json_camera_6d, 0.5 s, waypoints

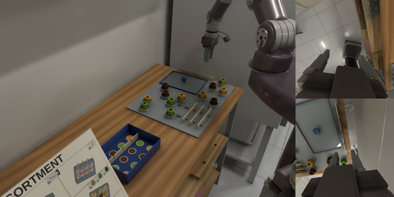R 330 -222 1372, -1 82 57, 56 -47 68, 40. L 257 240 465, 0 83 56, -41 -51 75, 94. Base. Camera 727, 0 -83 -56
{"right": {"position": [0.330, -0.222, 1.372], "rotation": [-0.827, -0.323, 0.461, 0.562, -0.467, 0.683], "gripper": 0.040}, "left": {"position": [0.257, 0.240, 0.465], "rotation": [-0.911, 0.231, -0.341, -0.411, -0.513, 0.754], "gripper": 0.094}, "base": [0.000, 0.000, 0.000]}

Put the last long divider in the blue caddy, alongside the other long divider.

{"right": {"position": [0.284, -0.186, 1.428], "rotation": [-0.832, -0.320, 0.453, 0.555, -0.468, 0.688], "gripper": 0.014}, "left": {"position": [0.257, 0.240, 0.465], "rotation": [-0.911, 0.231, -0.341, -0.411, -0.513, 0.753], "gripper": 0.094}, "base": [0.000, 0.000, 0.000]}
